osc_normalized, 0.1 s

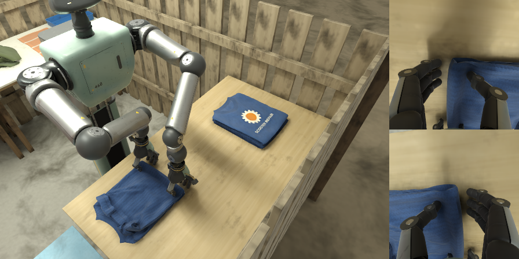R 314 -46 26, -1 -5 -100, 0 100 -5, 50, tips 0 -35 145, 23 33 146, 0 33 147, -23 33 147. L 523 -42 27, 1 -4 -100, -1 -100 4, 50, tips 0 34 145, 23 -33 147, 0 -33 147, -23 -33 147. Base. Camera 996 -472 1056, -45 52 -72, 77 64 -2

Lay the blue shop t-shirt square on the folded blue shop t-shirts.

[-0.005, -0.012, 0.000, 0.000, 0.000, 0.000, 0.34, 0.000, 0.019, 0.000, 0.000, -0.025, 0.000, 0.000, -0.019, 0.000, 0.000, -0.019, 0.000, 0.000, -0.006, 0.000, 0.000, 0.000, 0.000, 0.34, 0.000, -0.019, 0.000, 0.000, 0.019, 0.000, 0.000, 0.019, 0.000, 0.000, 0.019, 0.000, 0.000, 0.000, 0.000]
